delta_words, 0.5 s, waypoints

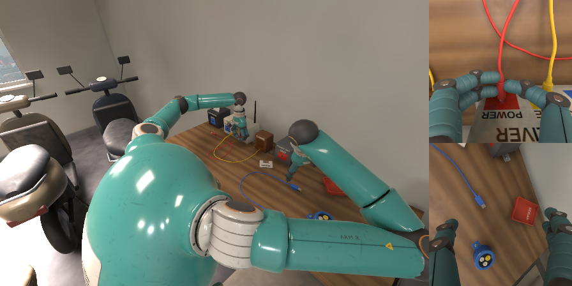R 288 473 524, 34 86 38, 88 -44 19, 126, tips 0 -75 146, 12 74 147, -12 74 147. L 90 588 922, -1 100 0, -56 0 83, 4, tips 0 12 128, 12 -8 130, -12 -10 131. Base. Camera 622, -5 55 84, 100 8 0

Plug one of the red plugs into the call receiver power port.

R right 1 down 1 away 1 tipaway 0 L right 10 up 1 away 7 tipright 1 close 4t500487491i500511493m500511493 B500500500
